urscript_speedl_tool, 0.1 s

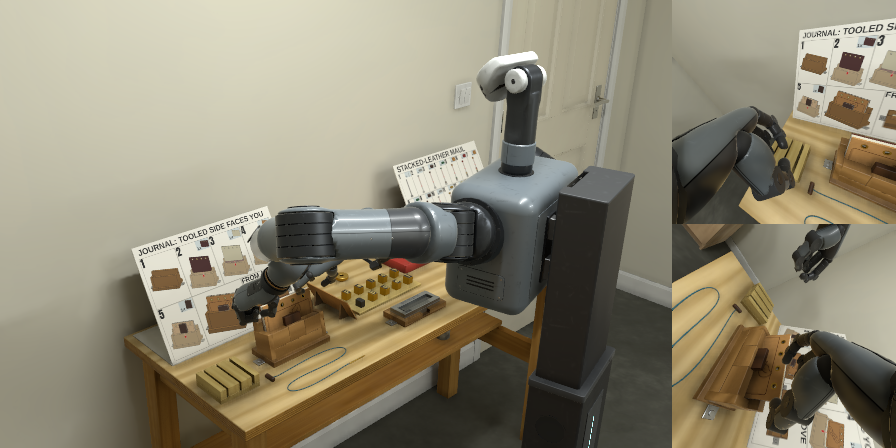R -56 898 1706, -26 87 42, -88 -3 -48, 33, tips 17 12 114, 27 78 111, 6 44 75, -13 40 67. L -171 870 1509, 10 92 37, 99 -10 -2, 5, tips 17 -32 108, 25 -61 109, 6 -44 75, -13 -40 67. Base. Camera 1058, 0 39 92, 100 -1 0

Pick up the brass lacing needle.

speedl(in_tool([-0.047, 0.020, -0.044, -0.12, 0.59, 0.03]), a=5) # right
rq_move(203) # right
set_thumb([0.000, 0.039, -0.005]) # right
set_index([-0.002, -0.028, -0.008]) # right
set_middle([0.000, 0.000, 0.000]) # right
set_ring([0.000, 0.000, 0.000]) # right
speedl(in_tool([0.019, 0.107, 0.100, 0.02, -0.32, 0.41]), a=5) # left
rq_move(242) # left
set_thumb([0.000, 0.000, 0.000]) # left
set_index([0.000, 0.000, 0.000]) # left
set_middle([0.000, 0.000, 0.000]) # left
set_ring([0.000, 0.000, 0.000]) # left
set_base([0.000, 0.000, 0.00])
